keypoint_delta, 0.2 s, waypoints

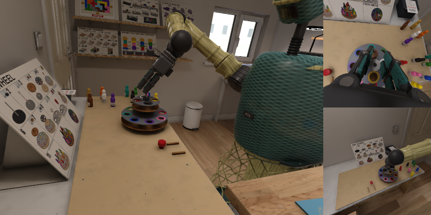R -52 213 748, -57 82 0, 0 0 100, 30. Camera 1282, 4 38 93, 100 -9 0

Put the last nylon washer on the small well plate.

R500505501499500506499501493
